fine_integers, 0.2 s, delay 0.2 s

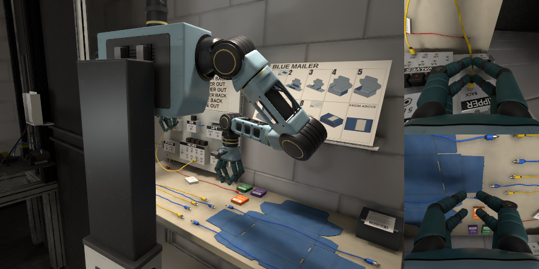R 291 -136 157, 0 0 -100, 15 99 0, 15, tips 19 -16 131, 19 15 131, -19 16 131, -19 -15 131. L 549 380 255, 23 20 -95, 5 97 22, 0, tips 18 9 130, 19 -6 129, -19 -8 129, -19 8 130. Base. Camera -529 -521 520, 83 52 -21, 53 -85 2
29054,-13582,15675,2344,31318,34,1477,1859,-1562,13135,1857,1534,13119,-1857,1566,13081,-1857,-1539,13086,54931,37974,25482,1139,28999,3146,0,1823,866,12982,1857,-606,12902,-1857,-762,12936,-1857,823,12959,0,0,0

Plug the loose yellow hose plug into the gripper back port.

29129,-13593,15654,2345,31330,39,1463,1859,-1518,13150,1857,1481,13105,-1857,1580,13088,-1857,-1613,13092,55287,37970,25511,1137,28980,3147,0,1822,-518,12290,1857,1234,11810,-1857,1180,11856,-1857,-1163,11869,1,-10,-5
